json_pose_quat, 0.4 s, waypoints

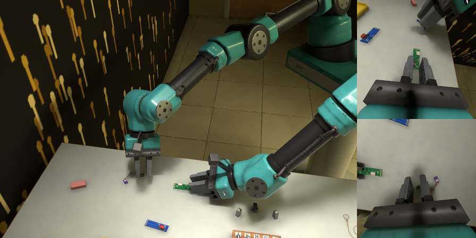R 913 -45 36, 30 42 -86, 90 -42 11, 19. L 809 65 22, 68 -61 -41, -67 -74 0, 17. Camera 1161 559 793, -39 -64 -66, -84 55 -3
{"right": {"position": [0.913, -0.045, 0.036], "rotation": [0.094, -0.804, -0.531, -0.249], "gripper": 0.019}, "left": {"position": [0.809, 0.065, 0.022], "rotation": [0.194, 0.782, -0.301, 0.510], "gripper": 0.017}}

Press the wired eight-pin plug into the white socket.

{"right": {"position": [0.914, -0.045, 0.026], "rotation": [0.093, -0.806, -0.528, -0.250]}, "left": {"gripper": 0.000}}
